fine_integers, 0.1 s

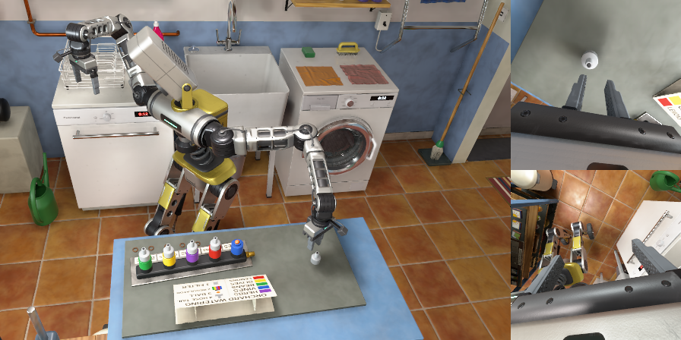R 251 -316 418, 0 0 -100, 0 -100 0, 110. L 21 657 110, 0 0 -100, 99 -13 0, 30. Base. Camera 991 1098 1316, -60 -46 -65, -66 75 8
25069,-31634,41801,-31409,-3,-6,11000,2113,65677,10989,23593,20672,-18,3038,0,0,0

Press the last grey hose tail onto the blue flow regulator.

25084,-31630,41795,-31415,-4,-6,11000,895,66876,9316,23649,20690,-2,3038,1,4,2
